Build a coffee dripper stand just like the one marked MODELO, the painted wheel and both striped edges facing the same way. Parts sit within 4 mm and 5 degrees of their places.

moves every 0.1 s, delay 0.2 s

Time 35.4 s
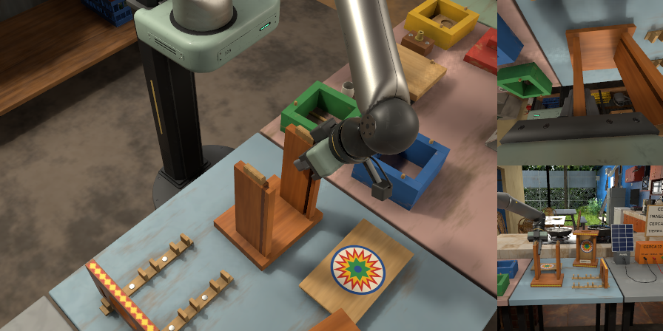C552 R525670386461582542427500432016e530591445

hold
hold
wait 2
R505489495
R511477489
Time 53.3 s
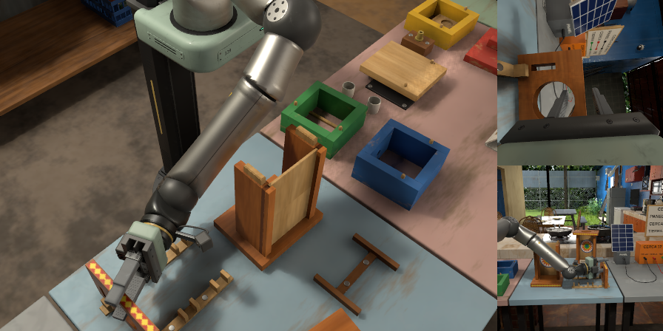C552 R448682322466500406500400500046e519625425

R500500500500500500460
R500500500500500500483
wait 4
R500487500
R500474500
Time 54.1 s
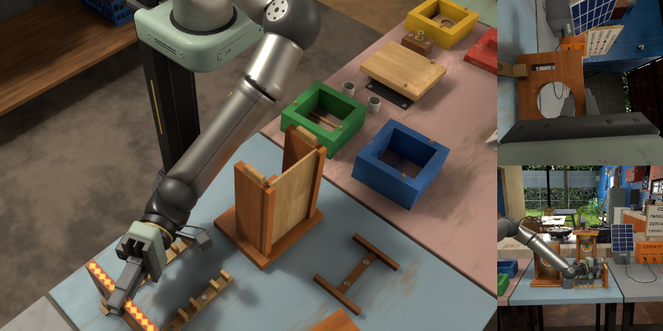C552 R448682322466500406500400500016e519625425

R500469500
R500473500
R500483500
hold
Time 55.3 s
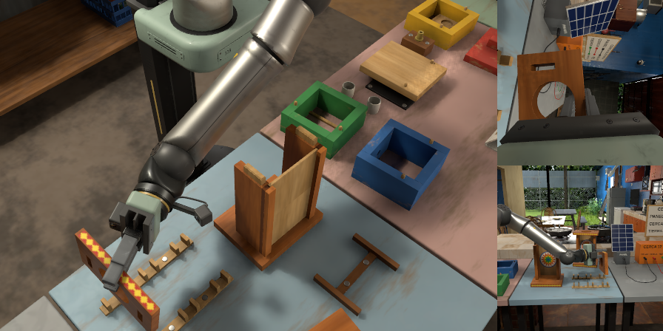C552 R450664325469507405522404485016e524610432

R507473516521496531500e517480524
R508474516522495531500e514478524
R508476516522494531500
R508478517521493531500
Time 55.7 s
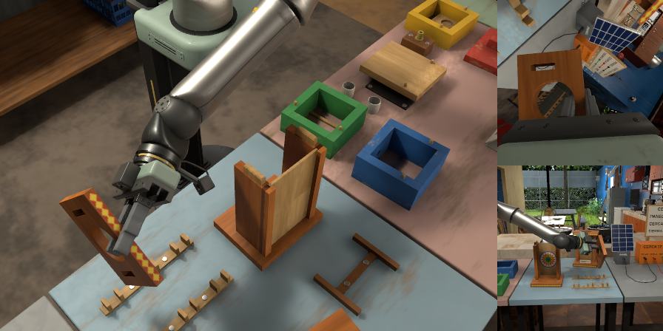C552 R454651333468525409568440459016e534597445

R510481517521492530500
R512484518522490530500
R513488519523488529500e497471525
R514492519523487528500e491468525
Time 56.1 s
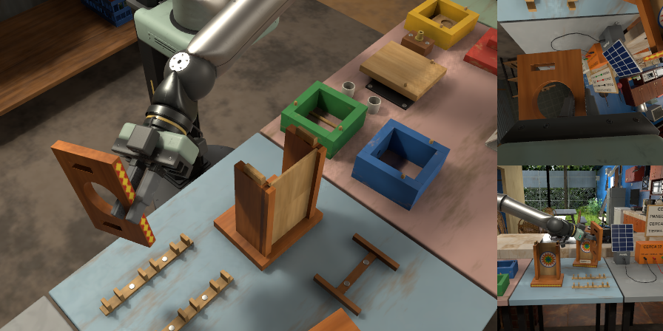C552 R458642340463537415589486456016e536588453

R515497520523486527500e480460525
R516501520524484525500e461449524
R517504519524483524500e438443520
R518504519523482523500e426448516
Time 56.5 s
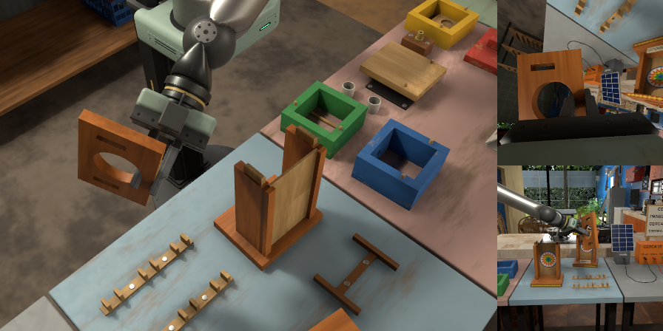C552 R464639349461549422590539479016e532574464

R520502520523480522500
R520503521523478521500
R521505520523476520500
R521506520522475520500
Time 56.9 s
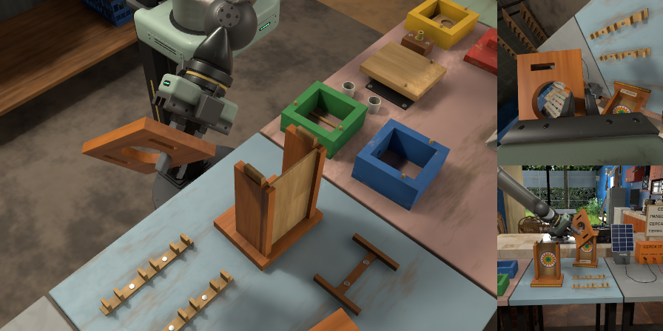C552 R473640358462563432566570528017e500551473

R521506520522474519500
R522506519522473517500
R522506518521472516500
R522505519521471515500
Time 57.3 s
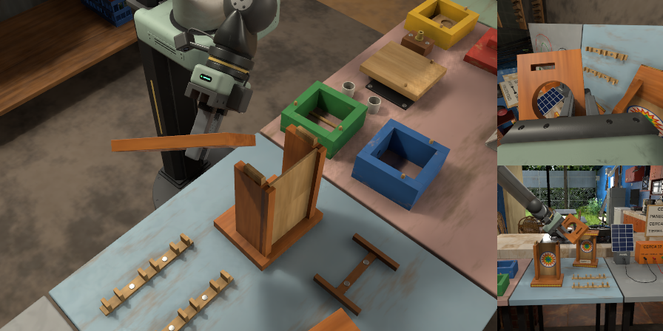C552 R483642367466574442524567570016e492548476

R522505519521471514500
R521505519521471514500
R520505519521471514500
R520504518520472513500
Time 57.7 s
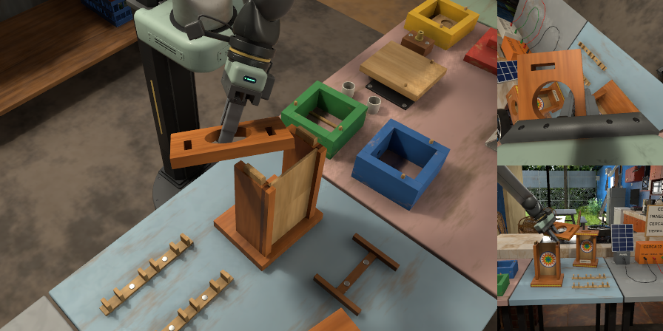C552 R492645376471584453476541588016e488547477

R517505515517477511500
R513505511513482509500
R507510507508489505500
R503515504504495502500
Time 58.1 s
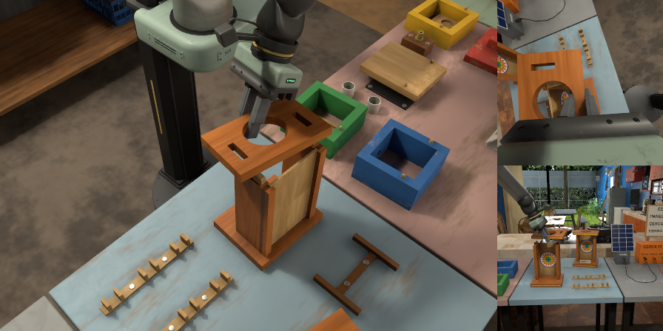C552 R500647383471589466441511580016e488548475

R501512501
R500507500
hold
hold
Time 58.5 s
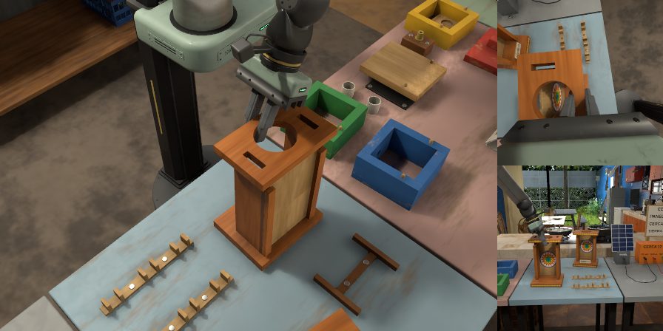C552 R502652385470591470432501573016e490549472

hold
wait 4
R501501500
R501503500
R501504500
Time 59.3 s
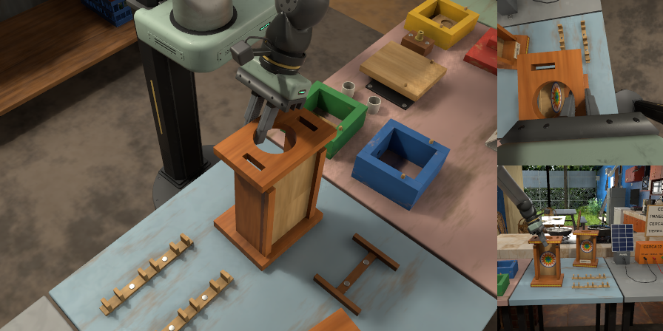C552 R502653385470591470432502573016e490549472

R501504500
R501504500
R500504500
R500505500
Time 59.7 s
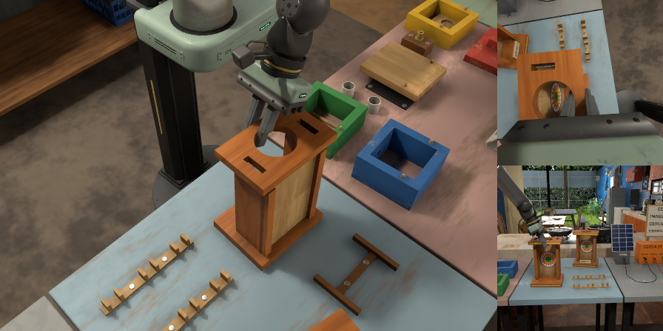C552 R502655385470591470432502573016e491550471

R500505500
R500505500
R500504500
R500504500
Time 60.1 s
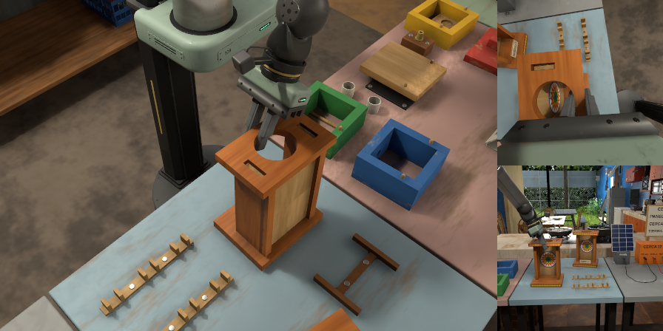C552 R502657385470591470432502573016e491550470

hold
R500502500
hold
hold
R500502500500500501530
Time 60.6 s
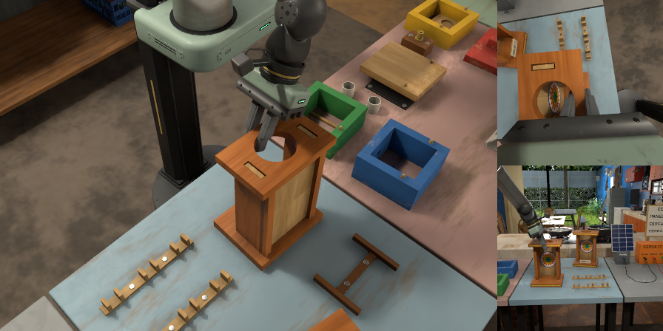C552 R502657385471591470432502573016e491550470

R500501500
hold
R500497501
R503489503
R507479507
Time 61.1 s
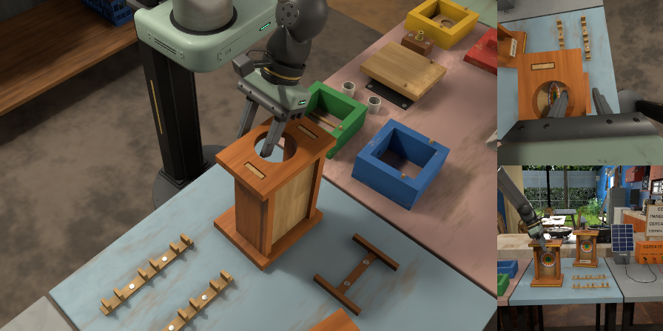C552 R502658385470591470432502573046e491551469

R509467509
R508458508
R505455505
R502458502
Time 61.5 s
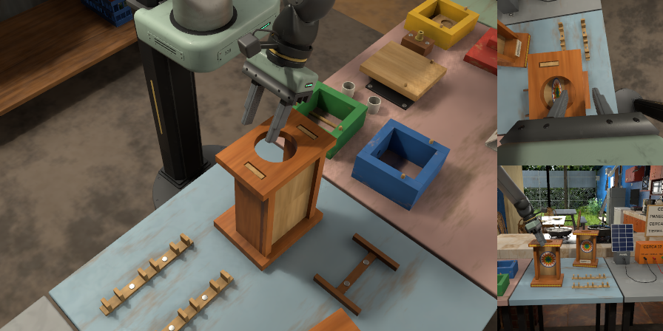C552 R505646388470591470432502573046e489547477

R500468500
R500479499
R500488499
R500494500
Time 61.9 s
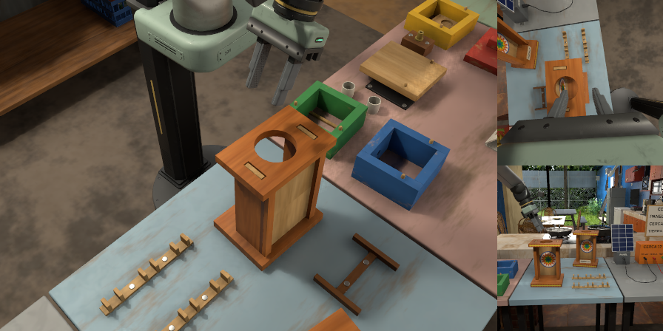C552 R506631389470591470432502573046e487545482

hold
hold
hold
hold
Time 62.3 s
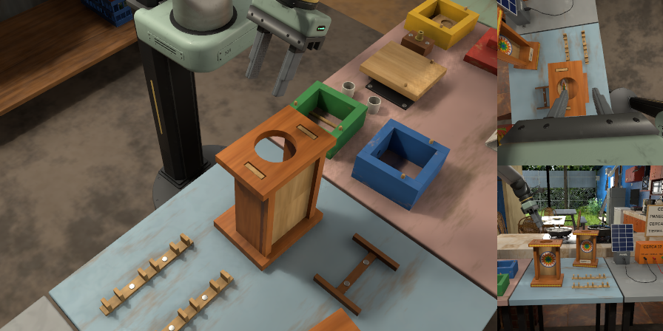C552 R506627389470591470432502573046e486545483

hold
hold
hold
hold
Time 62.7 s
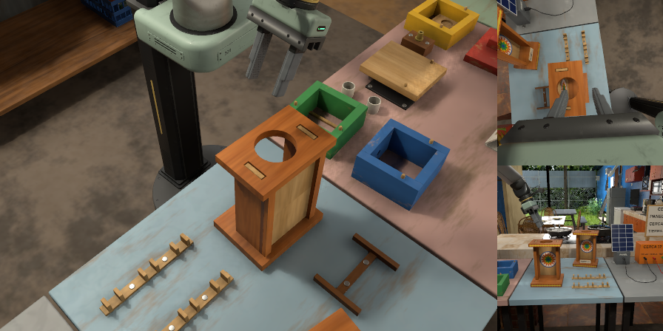C552 R506627389470591470432502573046e486545483

hold
hold
hold
hold
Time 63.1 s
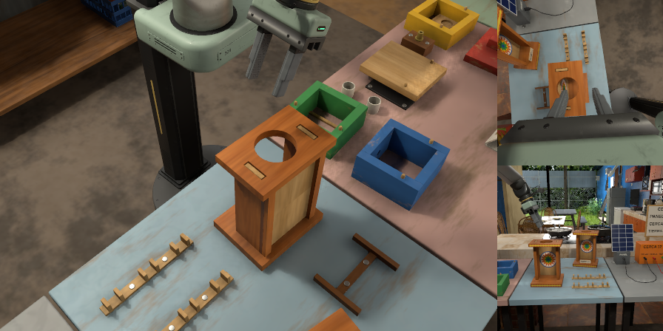C552 R506627389470591470432502573046e486545483

done
